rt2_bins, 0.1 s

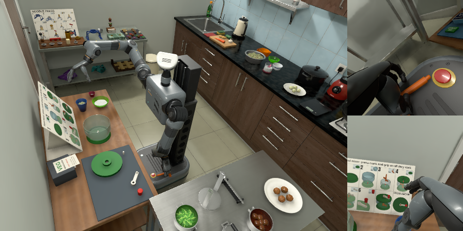R 529 -277 1055, 16 46 -87, 95 -32 1, 96, tips 17 -13 122, 29 106 123, 6 107 125, -18 107 121. L 56 151 266, 0 2 -100, -12 -99 -2, 15, tips 17 -24 108, 26 -68 109, 6 -44 75, -13 -41 67. Base. Camera 697 1022 1892, -45 -60 -66, -86 50 12

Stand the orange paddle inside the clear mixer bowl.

0 128 128 128 128 128 128 0 128 128 128 128 128 128 128 128 128 128 128 128 128 128 125 127 128 127 214 128 128 128 128 128 128 128 128 128 128 128 128 128 128 128
